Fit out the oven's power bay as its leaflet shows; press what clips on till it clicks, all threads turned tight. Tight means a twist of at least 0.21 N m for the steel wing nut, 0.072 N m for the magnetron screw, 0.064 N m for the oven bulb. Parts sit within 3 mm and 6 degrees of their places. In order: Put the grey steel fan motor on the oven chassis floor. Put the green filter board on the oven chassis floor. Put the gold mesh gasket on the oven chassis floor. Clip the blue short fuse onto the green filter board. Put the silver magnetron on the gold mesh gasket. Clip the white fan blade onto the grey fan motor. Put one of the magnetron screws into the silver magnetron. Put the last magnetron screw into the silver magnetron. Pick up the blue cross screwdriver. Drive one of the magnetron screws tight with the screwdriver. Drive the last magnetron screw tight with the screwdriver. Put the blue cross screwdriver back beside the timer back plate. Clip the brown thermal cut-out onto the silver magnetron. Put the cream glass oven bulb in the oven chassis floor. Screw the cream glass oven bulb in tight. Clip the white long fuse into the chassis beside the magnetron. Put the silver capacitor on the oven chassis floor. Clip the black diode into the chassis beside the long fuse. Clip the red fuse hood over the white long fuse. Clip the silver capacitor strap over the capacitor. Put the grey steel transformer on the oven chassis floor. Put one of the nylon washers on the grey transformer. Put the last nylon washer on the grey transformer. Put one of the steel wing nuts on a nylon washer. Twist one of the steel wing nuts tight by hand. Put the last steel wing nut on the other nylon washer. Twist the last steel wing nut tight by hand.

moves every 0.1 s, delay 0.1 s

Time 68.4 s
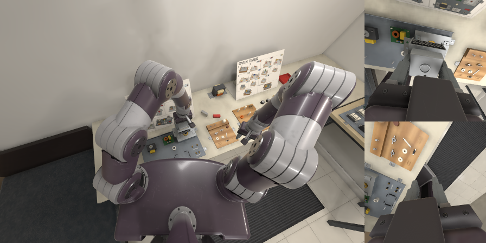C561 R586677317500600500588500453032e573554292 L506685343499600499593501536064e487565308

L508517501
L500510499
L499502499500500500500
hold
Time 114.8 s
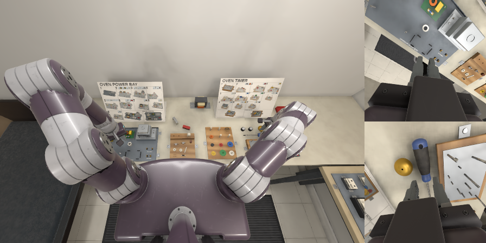C561 R643714344500600500501500400035e607606307 L423678316500600500588500547014e433553294

L497501498
R497499498
hold
hold
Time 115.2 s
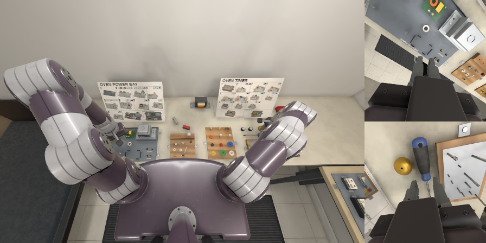C561 R642713343500600500501500400035e607605307 L422678316500600500588500547014e433553294

hold
R499506498
R499513498
R498517497 L499501498
R498517497
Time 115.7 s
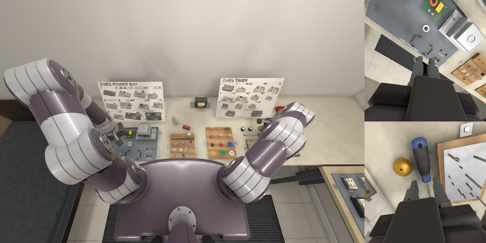C561 R643717344500600500501500400035e608610308 L422678316500600500588500547014e433553294

R498515497
R498512497
R498509497500501499500
R499507498
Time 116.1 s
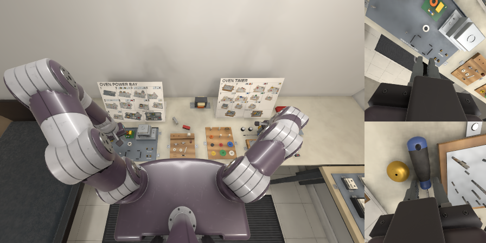C561 R642723343500600500501500400035e608614308 L422678316500600500588500548014e433553294

hold
hold
R498500497501500500465
hold
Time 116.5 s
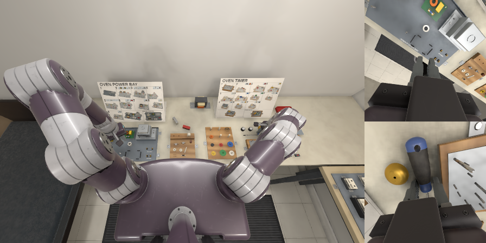C561 R643725343500600500500500400035e607616308 L422678316500600500588500548014e433553294

hold
R498499498
hold
hold
R499488498 L506499501500506498538
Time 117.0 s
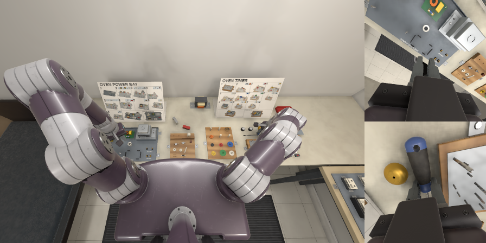C561 R642725343500600500500500400026e607616308 L422678316500600500588500548014e433553294

R497477499500499500500 L514496504501513495500
R489471499500497501500 L521493506502520493500
R479471498500494502500 L526492507502524491500
R471476498500484505500 L529490508503526490500
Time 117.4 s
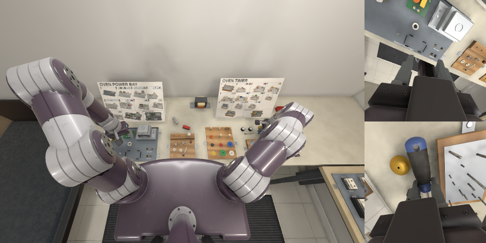C561 R638714343500600501504501400026e606603308 L431675319508600500597492522052e437552293

R466483498500474507500 L530490509504528489500
R460487498502470508500 L531490510505529489500
R455488498503469508500 L531489510506528489500
R453488497503469508500 L531489509508527489500
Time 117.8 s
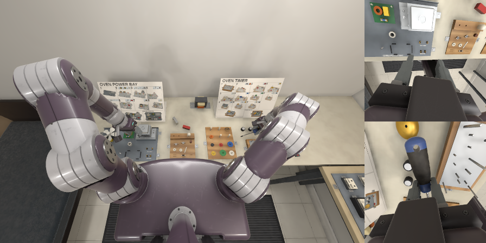C561 R624708343491600501539504408026e602596309 L443671324521598500597479486052e441551292

R451487497504469509500 L531489509509527489500
R451487497506469509500 L531489509510527489500
R451487497506470509500 L531488510510527489500
R451487497507470509500 L531488510511526489500
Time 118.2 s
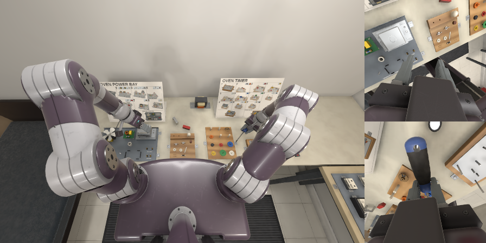C561 R604703342479598500575516436026e595588310 L456666328536593500579470446052e445551291

R451488498508470508500 L531488510513526489500
R451488498509470508500 L531488509514525489500
R451487497510470509500 L531488509514525489500
R451486497511471509500 L531488509515524490500
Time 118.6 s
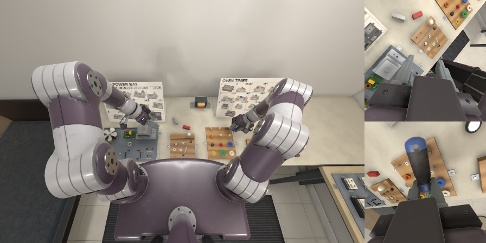C561 R584698342469595500592531477026e586582311 L470661333549587500548473416052e448552291

R451487497512472509500 L530488509516523490500
R451487497512472509500 L528488508516521490500
R451487497513471509500 L526489508515519490500
R452486497514472509500 L521491506512515492500
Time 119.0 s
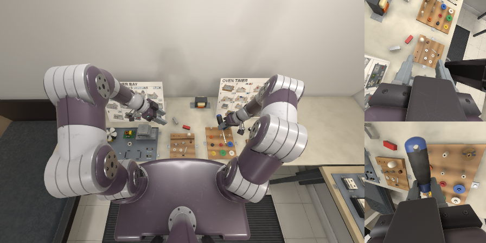C561 R563692342457590500588542522026e577578310 L483656338561579500514490402052e452554292

R452486497515473509500 L514494503509510494500
R451486497516473508500 L507497500506505497500
R451486497517474508500
R451486497517474509500
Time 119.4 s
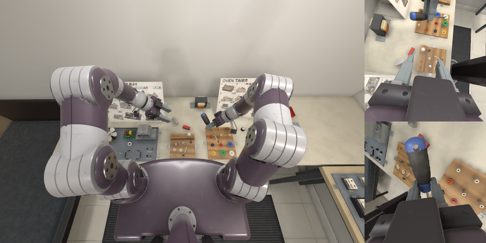C561 R543686341448585500566541564026e567575309 L488654340566575501501500400052e453555293

R451486497518474509500
R452486497519475509500 L500500499
R453486497520476509500
R454486497519477509500
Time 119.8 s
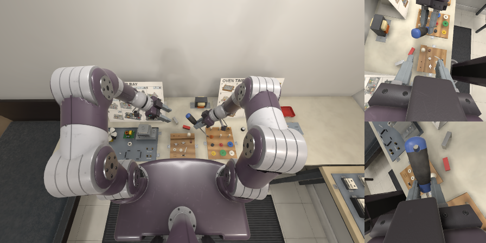C561 R520680341437577500527523593026e555574305 L488654340566575501501500400052e453555293

R457487496518479508500
R466489497515484507500
R475491497512489505500
R487495498507494503500
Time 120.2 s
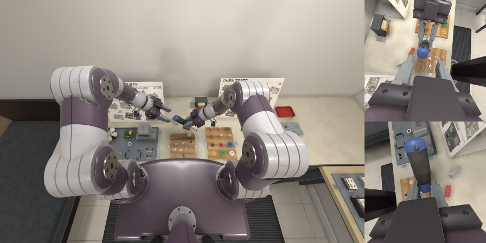C561 R507676341430572499503504600026e550574303 L488654340566575501501500400052e454555293

R496498498
hold
R500500498
hold
hold
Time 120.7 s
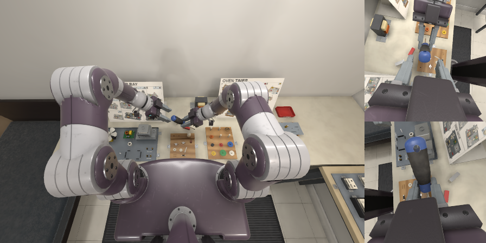C561 R504675341429571500500501600026e548575302 L488654340566575501501500400052e453555293

L501500497
hold
L501500498
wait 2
L505508499500501500500
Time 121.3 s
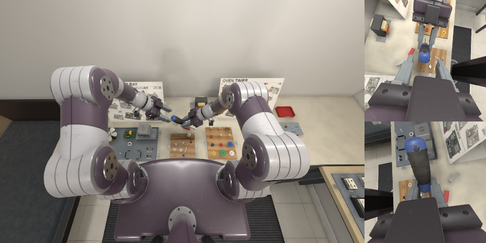C561 R504675341429571500500501600026e548574302 L489654340566575501501500400052e453555293

L509516499
L513520499
L515520499500500499500
L517520498
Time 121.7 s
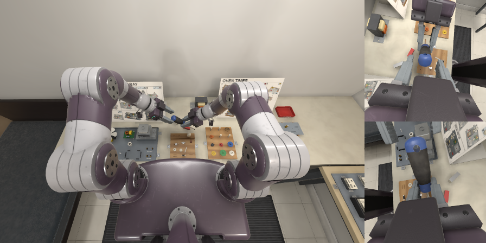C561 R505675341429571500500500600026e548574302 L492659340566575500500500400052e455558296

L516518498
L514515497
L510511497
L505506497
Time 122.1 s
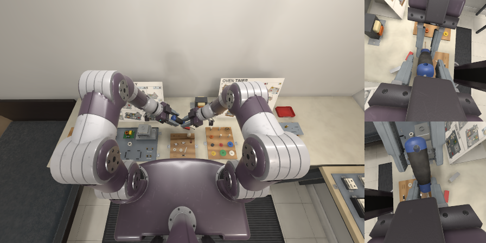C561 R504675340429571500500501600026e548574302 L498667340567575499500500400052e458564300

hold
L500500498
hold
L501500498500500500460
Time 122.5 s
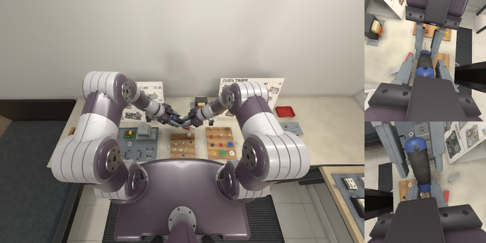C561 R504675340429571500500501600026e548574302 L500669340567575500500500400052e459565301

L501500498500500500460
L500500498500500500466
L500500498
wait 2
R500500498500500500526
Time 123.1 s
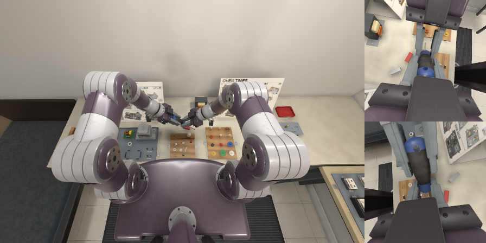C561 R504675340429571500500501600026e548574302 L500669340566575500500500400033e459565301

hold
hold
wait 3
R503497497
R508492498
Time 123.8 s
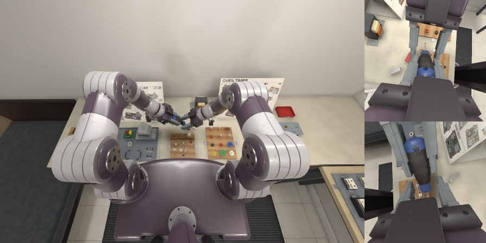C561 R504675341429571499500501600052e548574302 L500669340566575500500499400033e459565301

R513486498
R518482498
R521485496497503498500 L498499498498497501500
R523495493492509495500 L494498498493491502500
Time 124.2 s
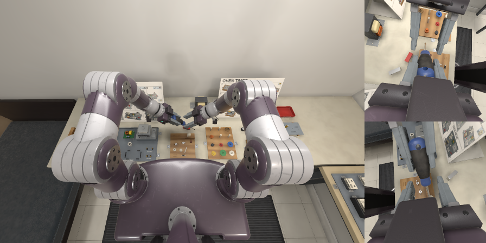C561 R510670340429571500500500600052e551570300 L500669340566575500500499400033e459565301

R526502491487514493500 L489497498488486503500
R530505489484518491500 L484496499484481504500
R533506488483521490500 L482494499482478505500
R534506487483522489500 L481494499481476505500
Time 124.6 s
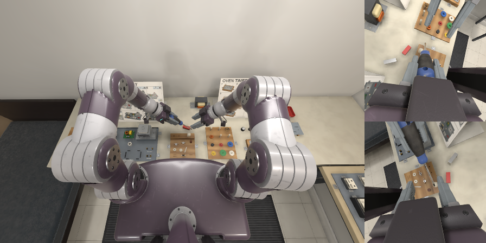C561 R521669338436577500520516597052e555565297 L495667341563578500520484403033e457562301

R534505487483523489500 L481495499481475505500
R534505488485523489500 L481495498482474505500
R534506488486523489500 L481494498483474505500
R535506487487524489500 L481494499483474505500
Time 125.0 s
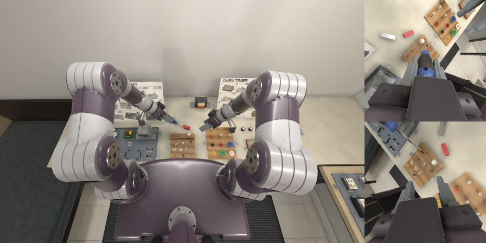C561 R538671332451587500558532575052e560560295 L486664341556583500559461430033e454556299

R535506487488525489500 L481495499483474505500
R534505487488525489500 L481495499483473505500
R535505487489526488500 L481495499484473505500
R535505488491526488500 L481495498485473506500
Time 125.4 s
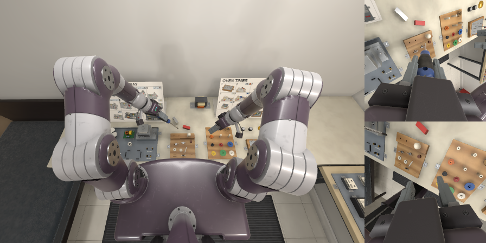C561 R550673328463593500582533547052e563557294 L479662341550587500581454464033e453553299

R535505488492526489500 L480494498486472506500
R535505487493527489500 L480494499486472505500
R535505487494527489500 L481494499487472505500
R534506487495527489500 L481495499487471505500
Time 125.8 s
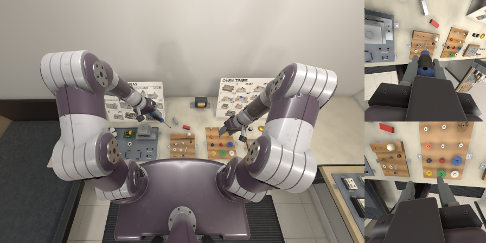C561 R565675324478598501597522507052e567555293 L470659342542591500590458510033e451550297

R534505487496526489500 L480495499488471505500
R531504488497525490500 L480494498489471505500
R526504490498521491500 L481494498489471506500
R520504491499516493500 L481494499489471506500
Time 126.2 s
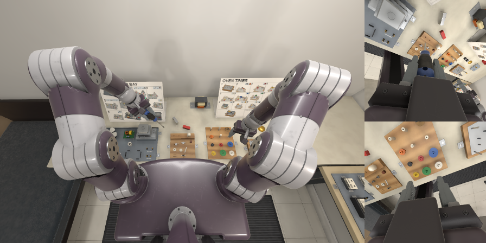C561 R581676319494600500593505465052e573554293 L461656342534594501576472559033e449546295

R513502494500510495500 L480495499490470505500
L480495499491470505500
R501501498 L480494498492470506500
R500501498 L480494498493470506500
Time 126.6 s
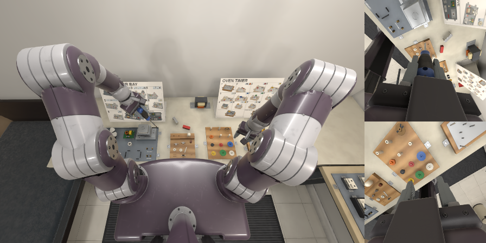C561 R585677317500600500589500454052e574554294 L452654342526597500543489590033e447544293

L480493499493470505500
L481494499494470505500
L481494499495470506500
L481495499495469506500
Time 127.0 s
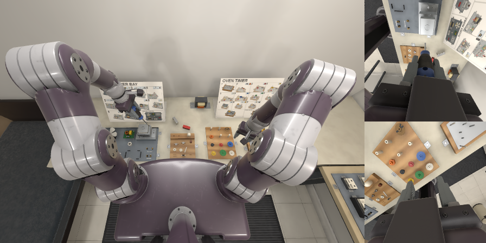C561 R585677317500600500589500454052e574554294 L444651343518598500499500600033e446543291

L482496499495469505500
L483497499496469505500
L484498498497469506500
L485499498498469506500
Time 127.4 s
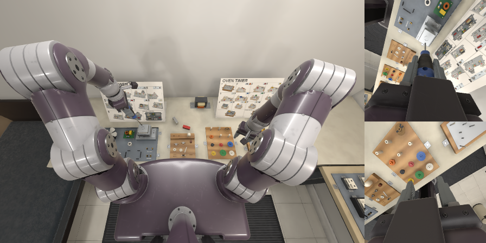C561 R585677318500600500589500454052e574554294 L437649343511599500459505591033e446542291

L486501498498469506500
L487502499499469505500
L486511499500475504500
L483527499500485503500
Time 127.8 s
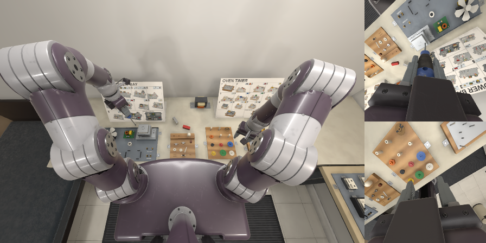C561 R585677318500600500589500454052e574554294 L431649343503600500422502562033e445542291

L485540499500494502500
L492546499500498501500
L498542498
L500531498
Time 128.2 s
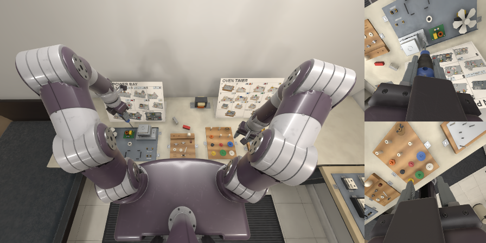C561 R585677318500600500589500454052e574554294 L426664344500600500414500550033e440550300

L501519498
hold
L501502497
hold
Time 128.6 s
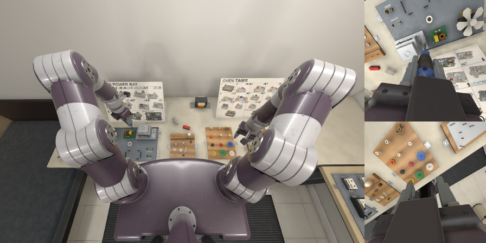C561 R585677317500600500589500454052e574554293 L426673343500600500414500551033e439555305

hold
hold
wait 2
R502501497
hold
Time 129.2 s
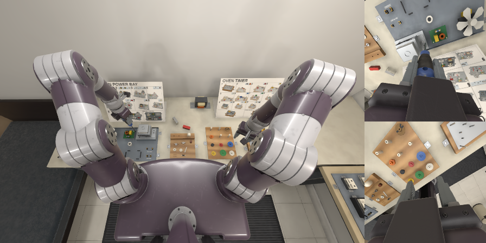C561 R585677317500600500589500454052e574554293 L426673343500600500414500551033e439555305

hold
hold
L502503499500486499500
L504505498500471499500
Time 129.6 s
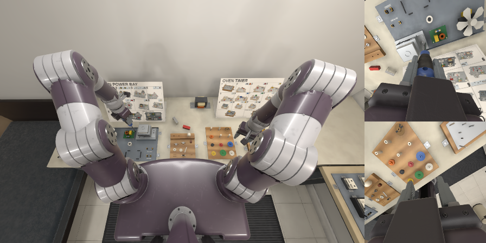C561 R586677317500600500589500454052e574554293 L426673343500600500413500548033e438556305

L506506498500464500500
L506507498500465500500
L504508498500478500500
L501508498500494500500
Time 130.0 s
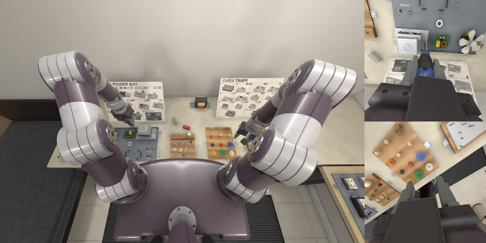C561 R586677317500600500589500454052e574554293 L428676343500600500400500505033e439557306

L500505498500512500500
L499505498501527500500
L499504499501542500500
L499504499500552500500
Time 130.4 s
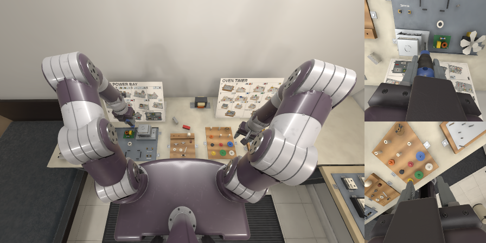C561 R586677317500600500589500454052e574554294 L428677343500600499402500517033e439558308

L499505500500557500500
L499505499501558499500
L500505499501558499500
L500505499501558500500
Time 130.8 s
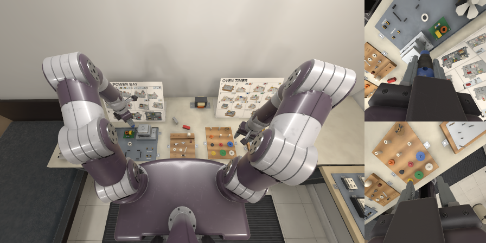C561 R586677318500600500589500454052e574554294 L428677344500600499454501589033e439558308

L500505499501558500500
L500505499500558499500
L500505499500559499500
L500505498501558499500
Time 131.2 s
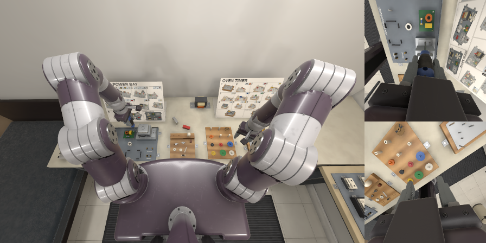C561 R586677318500600500589500454052e574554294 L428677344500600499527501596033e439558308

L500505498501558499500
L501505498500558500500
L501505498500559500500
L500505498500558499500
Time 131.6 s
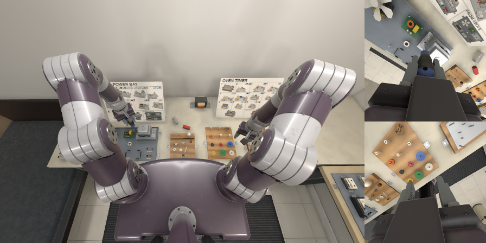C561 R586677318500600500589500454052e574554294 L429677344500600499591500542033e439558308

L500505497500558499500
L500505497501558499500
L500505497501558500500
L500505497500558500500
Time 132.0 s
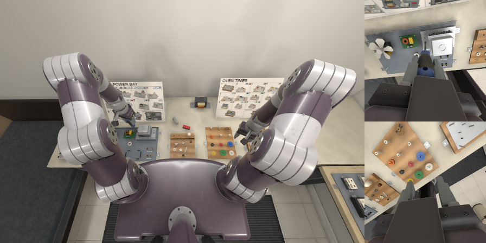C561 R586677318500600500589500454052e574554294 L429677344500600499591499458033e439558308

L500505498500558500500
L499505498500558500500
L499505497500559500500
L499505497501557500500
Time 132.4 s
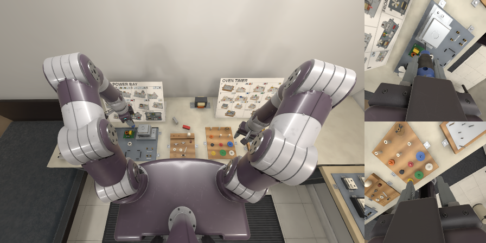C561 R586677318500600500589500454052e574554294 L429677344500600499528499404033e439558308

L499505497501547500500
L499505498500535500500
L499505498500520500500
hold
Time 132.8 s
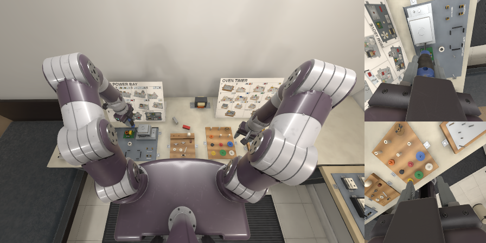C561 R586677318500600500589500454052e574554294 L429677344500600499460499408033e439558308

L499505498501502500500
hold
hold
hold
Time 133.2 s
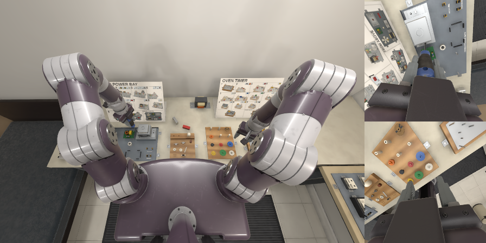C561 R586677318500600500589500454052e574554294 L429677344500600499454499411033e439558308

L500501498
L500497498500498500500
L500496499500487500500
L500498498501474500500
L501500497500460500500
